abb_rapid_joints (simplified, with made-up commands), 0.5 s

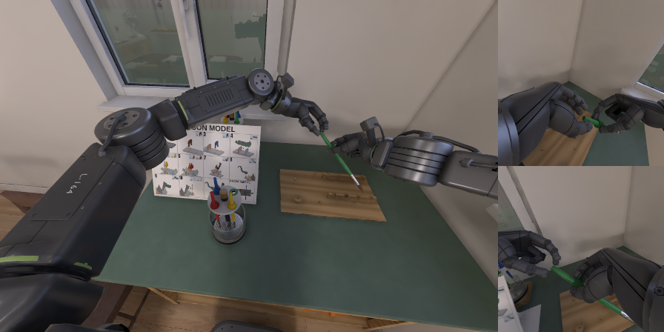R joints 115 63 -112 130 41 -56 139, 541 -165 1103, 44 62 -65, 82 -58 0, 14, tips 12 25 105, 20 52 105, 5 51 106, -8 34 51, -18 33 46. L joints 94 14 -86 64 133 -48 18, 570 -124 1137, -50 -64 -59, -80 60 2, 19, tips 12 -23 105, 20 -55 105, 5 -55 105, -8 -34 55, -18 -33 50. Torso joints 723. Base. Camera 136 10 1397, 71 10 -69, 14 -99 0
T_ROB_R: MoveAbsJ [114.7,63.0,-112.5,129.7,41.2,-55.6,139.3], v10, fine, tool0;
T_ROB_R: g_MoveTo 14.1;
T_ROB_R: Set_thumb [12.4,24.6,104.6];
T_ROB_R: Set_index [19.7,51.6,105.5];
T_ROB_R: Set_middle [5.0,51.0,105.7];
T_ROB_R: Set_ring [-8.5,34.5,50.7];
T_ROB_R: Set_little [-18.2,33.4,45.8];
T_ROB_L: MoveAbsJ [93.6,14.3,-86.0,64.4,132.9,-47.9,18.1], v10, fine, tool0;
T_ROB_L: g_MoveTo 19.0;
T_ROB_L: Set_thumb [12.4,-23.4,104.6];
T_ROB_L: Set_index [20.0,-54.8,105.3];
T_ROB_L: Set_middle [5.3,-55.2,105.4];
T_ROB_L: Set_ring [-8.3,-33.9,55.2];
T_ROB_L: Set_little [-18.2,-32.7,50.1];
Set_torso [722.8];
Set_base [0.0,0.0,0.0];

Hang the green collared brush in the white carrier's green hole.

T_ROB_R: g_MoveTo 0.4;
T_ROB_R: Set_thumb [12.7,30.3,103.3];
T_ROB_R: Set_index [19.1,49.4,104.5];
T_ROB_R: Set_middle [5.0,48.0,104.7];
T_ROB_R: Set_ring [-8.6,33.8,51.3];
T_ROB_R: Set_little [-18.0,33.4,46.5];
T_ROB_L: MoveAbsJ [93.2,14.0,-86.7,66.1,131.9,-46.4,19.2], v30, fine, tool0;
T_ROB_L: g_MoveTo 0.0;
T_ROB_L: Set_thumb [12.5,-32.9,104.6];
T_ROB_L: Set_index [20.1,-45.2,105.4];
T_ROB_L: Set_middle [5.2,-44.5,105.5];
T_ROB_L: Set_ring [-8.4,-34.0,54.5];
T_ROB_L: Set_little [-18.0,-32.7,50.2];
Set_base [0.1,0.0,0.0];
